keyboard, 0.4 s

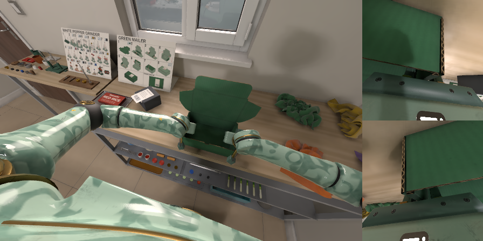R 254 533 310, 18 82 55, -95 0 31, 28. L 25 533 383, 18 81 56, -96 1 30, 28. Base. Head 17 52. Camera 564, 0 78 62, 100 0 0

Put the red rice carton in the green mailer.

R> a1 r58 s16 L> a7 r53 s13 i1 e1 z3
